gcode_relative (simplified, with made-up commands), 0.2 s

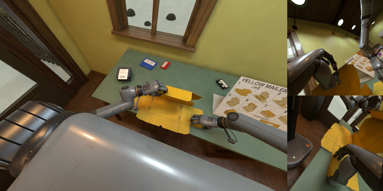R 390 -276 19, 2 1 -100, 9 100 1, 71, tips 17 4 124, 27 90 125, 6 93 125, -16 90 121. L 430 13 229, 44 -74 -52, -23 46 -86, 0, tips 19 -30 110, 24 -48 107, 6 -45 63, -14 -43 56. Base. Head 21 60. Camera 111 24 696, 46 18 -87, 36 -93 0

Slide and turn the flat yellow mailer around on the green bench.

T1 G91 G1 X-8.8 Y-3.1 Z0.1 A0.0 B0.0 C0.0 S68.8
T2 G91 G1 X-53.2 Y-3.5 Z-27.1 A-1.9 B-5.2 C-6.8 S0.0
T2 M100 (thumb) -0.4 0.1 -1.0
T2 M100 (index) 0.0 -0.1 1.1
